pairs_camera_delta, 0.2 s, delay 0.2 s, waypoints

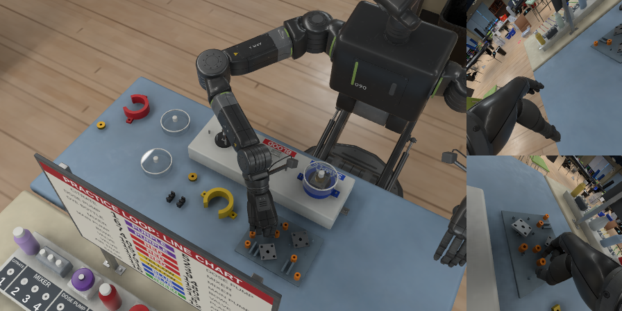R 93 202 1304, -1 59 81, 23 79 -57, 13, tips 15 27 124, 15 67 125, 6 43 74, -10 40 66, -21 39 60. L 515 199 1116, 0 58 81, 53 -69 50, 96, tips 15 12 123, 21 -106 124, 4 -106 125, -13 -107 122, -28 -104 102. Base. Camera 1200, 0 -59 -81

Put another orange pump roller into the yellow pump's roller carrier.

R: position x=-1 y=-1 z=+0 grip=-8 thumb thumb_x=+0 thumb_y=+6 thumb_z=+0 index index_x=+1 index_y=-7 index_z=+0 middle middle_x=+0 middle_y=+0 middle_z=+0 ring ring_x=+0 ring_y=+0 ring_z=+0 little little_x=+0 little_y=+0 little_z=+0 | L: position x=-1 y=+0 z=+0 rotation rx=+0.0 ry=+0.1 rz=-0.1 | base forward=+0 left=+0 turn_left=+0.0
